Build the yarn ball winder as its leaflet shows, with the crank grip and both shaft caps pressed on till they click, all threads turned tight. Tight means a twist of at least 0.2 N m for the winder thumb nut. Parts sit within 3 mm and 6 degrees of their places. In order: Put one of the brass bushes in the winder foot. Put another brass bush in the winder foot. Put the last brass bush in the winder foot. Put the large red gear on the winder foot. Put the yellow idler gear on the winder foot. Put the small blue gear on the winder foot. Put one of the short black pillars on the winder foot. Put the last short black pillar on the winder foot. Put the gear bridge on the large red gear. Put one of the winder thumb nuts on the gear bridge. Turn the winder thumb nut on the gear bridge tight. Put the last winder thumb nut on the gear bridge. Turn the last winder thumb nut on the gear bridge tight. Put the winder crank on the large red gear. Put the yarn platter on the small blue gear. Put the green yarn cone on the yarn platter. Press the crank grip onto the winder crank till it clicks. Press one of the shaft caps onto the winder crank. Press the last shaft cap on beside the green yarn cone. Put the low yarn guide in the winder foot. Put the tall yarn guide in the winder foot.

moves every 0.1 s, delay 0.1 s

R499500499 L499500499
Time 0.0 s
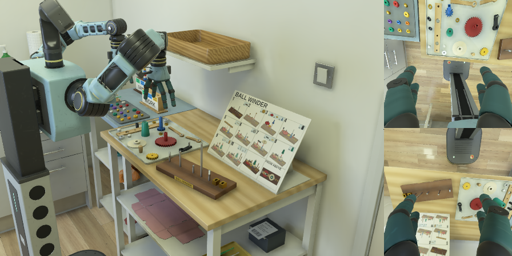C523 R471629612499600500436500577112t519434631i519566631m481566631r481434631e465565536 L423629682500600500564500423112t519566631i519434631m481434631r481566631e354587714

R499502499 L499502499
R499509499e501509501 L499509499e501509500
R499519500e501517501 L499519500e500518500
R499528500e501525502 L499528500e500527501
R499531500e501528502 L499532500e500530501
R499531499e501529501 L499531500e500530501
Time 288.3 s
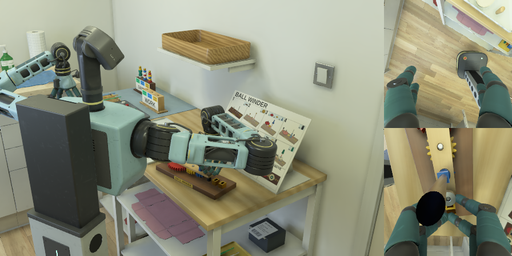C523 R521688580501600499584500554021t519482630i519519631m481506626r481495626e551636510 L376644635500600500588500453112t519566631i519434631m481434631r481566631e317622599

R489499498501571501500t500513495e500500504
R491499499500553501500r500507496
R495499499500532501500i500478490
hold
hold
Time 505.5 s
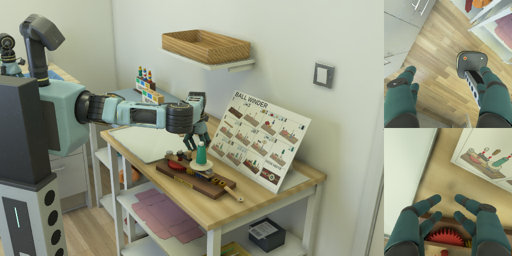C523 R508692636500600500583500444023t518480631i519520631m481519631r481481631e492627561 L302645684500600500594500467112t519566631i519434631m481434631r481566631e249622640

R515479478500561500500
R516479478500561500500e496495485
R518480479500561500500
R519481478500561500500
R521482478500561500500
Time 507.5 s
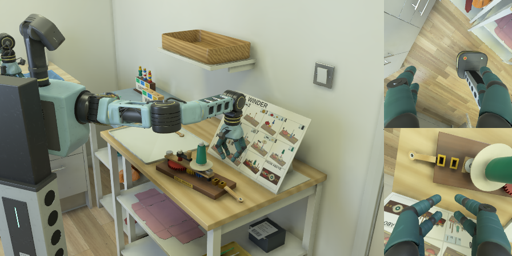C523 R540678591500600500420499560023t518480631i519520631m481519631r481481631e482618541 L302645684500600500594500467112t519566631i519434631m481434631r481566631e249622640

R513510451499561499500e490496488
R512511452500561499500e491498489
R510514452500561499500e492498490
R508516453500561500500e493497492
R505519457500558500500e494498493
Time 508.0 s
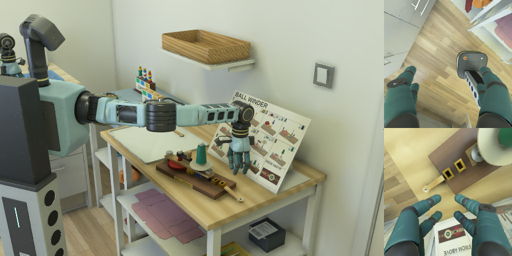C523 R545682573500600500487500599023t518480631i519520631m481519631r481481631e479616537 L302645684500600500594500467112t519566631i519434631m481434631r481566631e249622640

R503521462500555500500e496499495
R501522470500549500500e497501496
R500522476499543500500e499503498
R499521485499532500500e500502500
R499519490499521500500e501503501
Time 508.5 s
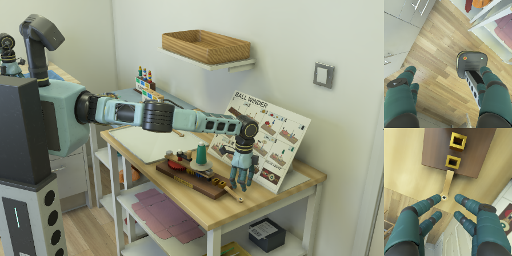C523 R547690559500600500554500584023t518480631i519520631m481519631r481481631e477616535 L302644684500600500594500467112t519566631i519434631m481434631r481566631e249622640

R499513495
hold
hold
hold
R499500500
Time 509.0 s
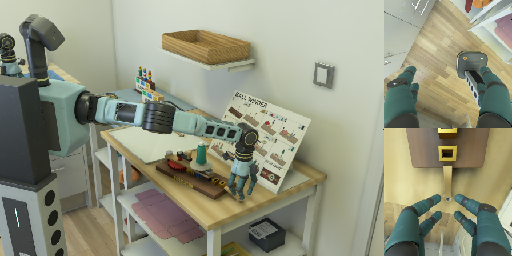C523 R547695557499600500569501572023t518480631i519520631m481519631r481481631e478617536 L302645684500600500594500467112t519566631i519434631m481434631r481566631e249622640

hold
hold
hold
R499499500
R499499501
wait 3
R499508500501500499500
R499515499
R499519499
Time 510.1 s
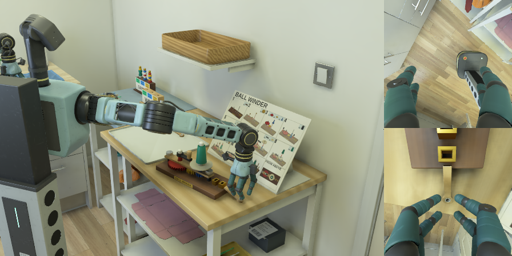C523 R547696557500600500569500573023t518480631i519520631m481519631r481481631e478617536 L302645684500600500594500467112t519566631i519434631m481434631r481566631e249622640

R499516499
R499511500
hold
hold
hold
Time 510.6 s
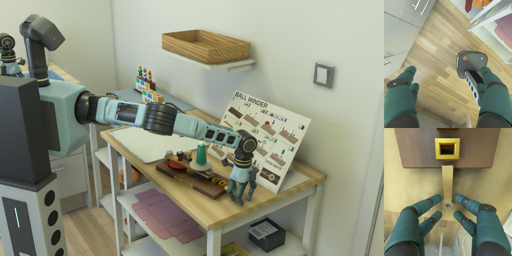C523 R547702557500600500569500573023t518480631i519520631m481519631r481481631e479618536 L302645684500600500594500467112t519566631i519434631m481434631r481566631e249622640

hold
Rt500504500i500495500m500494500r500505500
hold
Rt500504500i500495500m500494500r500505500
Rt500504500i500495500m500494500r500505500
Rt500504500i500495500m500494500r500505500
Rt500505500i500495500m500494500r500505500
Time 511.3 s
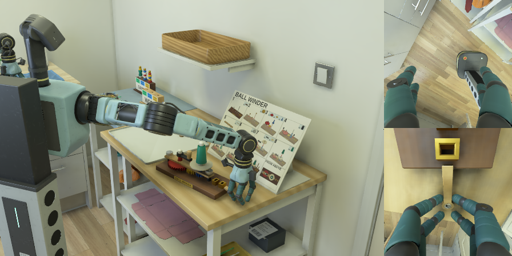C523 R547702557500600500569500573013t518485631i519514631m481513631r481486631e479618537 L302645684500600500594500467112t519566631i519434631m481434631r481566631e249622640

Rt500499500i500500499m500494500r500505500
Rm500495500r500505500
Rr500505500
Rt500504499i500495499m500497498r500503498
hold
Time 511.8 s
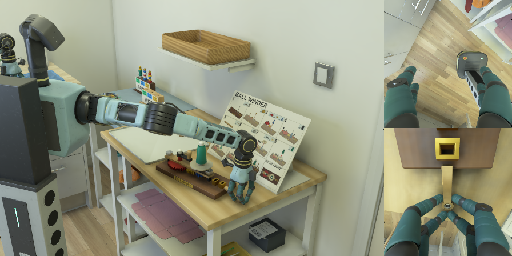C523 R547702557500600500569500573013t518485631i519514631m481506632r481492632e479618537 L302645684500600500594500467112t519566631i519434631m481434631r481566631e249622640

Rr500502498
hold
hold
R500494500
R500489500
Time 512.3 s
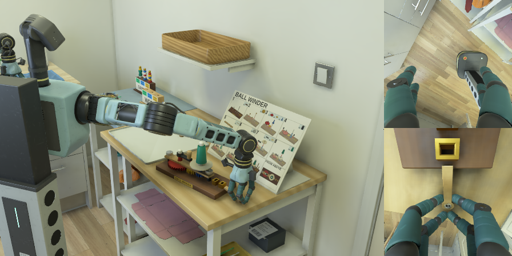C523 R547702557500600500569500573011t518486631i519513631m481506631r481492631e479618537 L302645684500600500594500467112t519566631i519434631m481434631r481566631e249622640

R499480500
R499474502500499499500
R498472510499492498500
R498474520498484498500
R497473537497473496500e500496501
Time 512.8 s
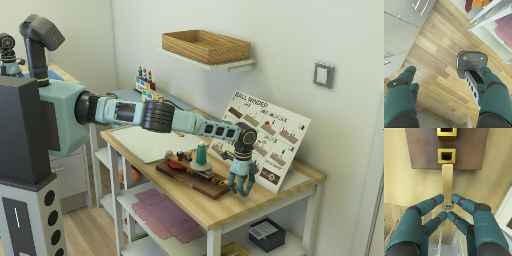C523 R547694558501600500566499575011t518486631i519513631m481506631r481492631e477616535 L302644684500600500594500467112t519566631i519434631m481434631r481566631e249622640

R496471551497464495500e502498503
R493466564497456493500e504498505
R490463573497450491500e506500507
R486462578498446490500
R482462580500444489500
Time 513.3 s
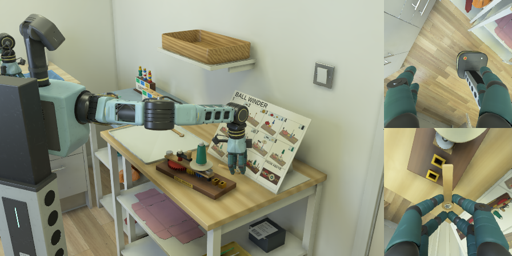C523 R545682580510600498521499598011t518486631i519513631m481506631r481492631e478614537 L302645684500600500594500467112t519566631i519434631m481434631r481566631e249622640

R476465580501444490500
R469470579503443490500
R459478575504443491500
R450487571506443491500
R441496566507443492500e503506503
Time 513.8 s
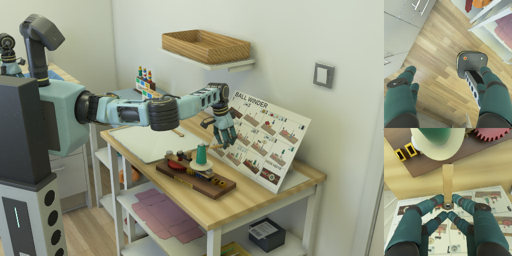C523 R535671610519597511450500586011t518487631i519513631m481506631r481492631e481615540 L302645685500600500594500467112t519566631i519434631m481434631r481566631e249622640

R435504562509443494500e503509502
R431511557509443495500
R428515552510442497500
R425519546511442498500
R422523540511441500500
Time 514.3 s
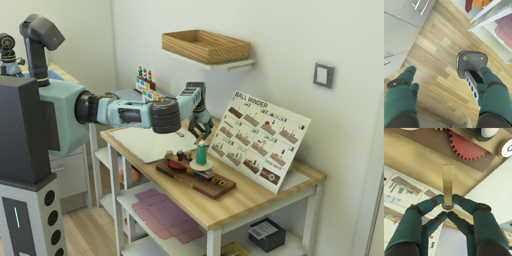C523 R510673633510594533404500529011t518487631i519513631m481506631r481492631e482618541 L302645685500600500594500467112t519566631i519434631m481434631r481566631e249622640

R421526533511442501500
R422528526511443503500
R428530518510447504500
R437530512509453505500
R450531506507460505500
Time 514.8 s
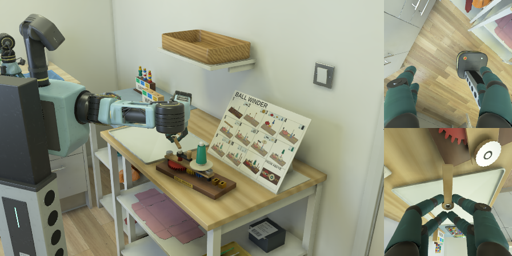C523 R481683645480588542410500457011t518487631i519513631m481506631r481492631e486621546 L302645685500600500594500467112t519566631i519434631m481434631r481566631e249622640

R462530503505468505500
R475528501503478503500
R485523500
R492515499
hold
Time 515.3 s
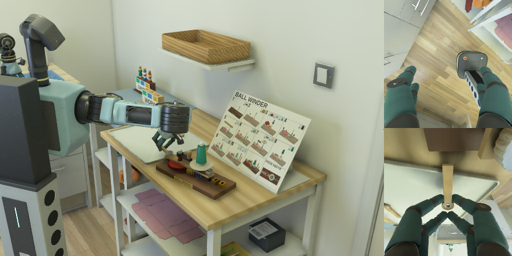C523 R468694646462585536430499428011t518487631i519513631m481506631r481492631e489624553 L302645685500600500594500467112t519566631i519434631m481434631r481566631e249622640

hold
hold
hold
R503501496
R506502493
R509504491
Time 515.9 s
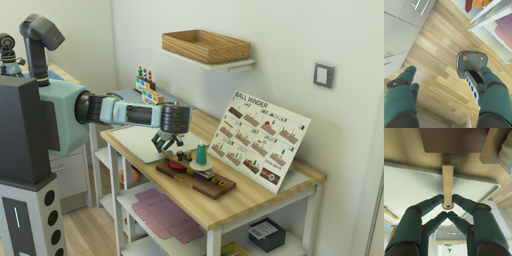C523 R468695646462585536431499428011t518487631i519513631m481506631r481492631e489624553 L302645685500600500594500467112t519566631i519434631m481434631r481566631e249622640

R509503490500500499500
R507496492495500494500
R505489494488500488500
R504483495483500482500
R506482494480500479500
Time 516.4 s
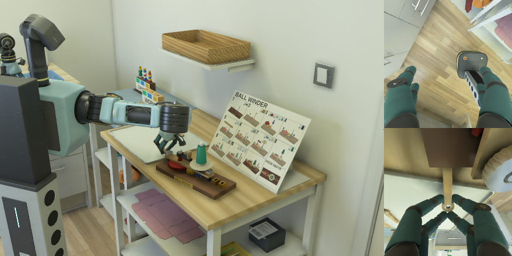C523 R471694643467589531431499428011t518487631i519513631m481506631r481492631e489624552 L302645684500600500594500467112t519566631i519434631m481434631r481566631e249622640

R509483492479500477500
R512486490478500476500
R514490488478501476500
R514493487479501476500
R514497487481501479500
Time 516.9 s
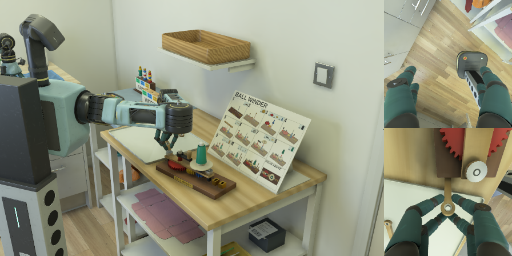C523 R475689639495600504431499428010t518487631i519513631m481506631r481492631e492627561 L302645685500600500594500467112t519566631i519434631m481434631r481566631e249622640

R511499489484500483500
R508500492489500488500
hold
hold
hold
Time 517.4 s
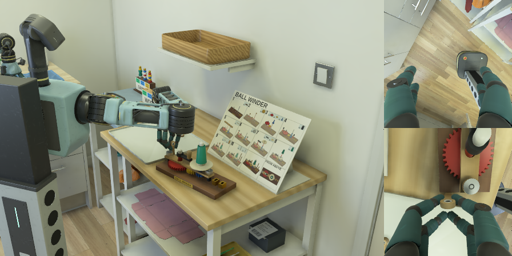C523 R479689636513598488431500428011t518487631i519513631m481506631r481492631e493631569 L302645685500600500594500467112t519566631i519434631m481434631r481566631e249622640

hold
hold
hold
R500500499
R500501498
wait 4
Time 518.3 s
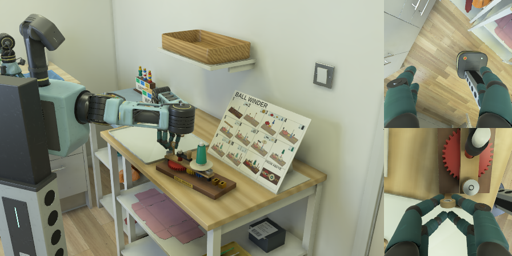C523 R479689635514598487431500428011t518487631i519513631m481506631r481492631e493631569 L302645685500600500594500467112t519566631i519434631m481434631r481566631e249622640

R498494500
R497489502
R497484502
R498482502
R502481499
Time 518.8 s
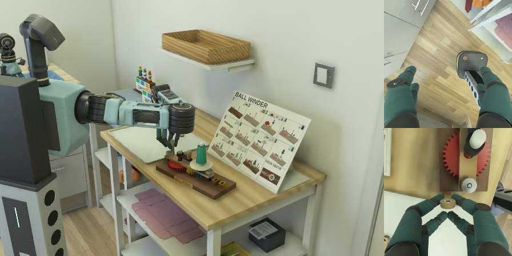C523 R479686636514598487431500428011t518487631i519513631m481506631r481492631e494631570 L302645685500600500594500467112t519566631i519434631m481434631r481566631e249622640

R508480496500500501500
R517478490500500503500
R527475485500500505500
R540471477501499508500
R553467470502499510500
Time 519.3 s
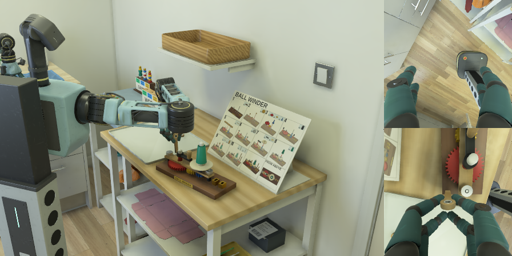C523 R484678633510599487431498428011t518487631i519513631m481506631r481492631e493628567 L302645685500600500594500467112t519566631i519434631m481434631r481566631e249622640

R561467461502499512500e489487461
R565468455502499513500e487491464
R565472449502498513500e488495470
R564477444502498513500
R562482439502498513500
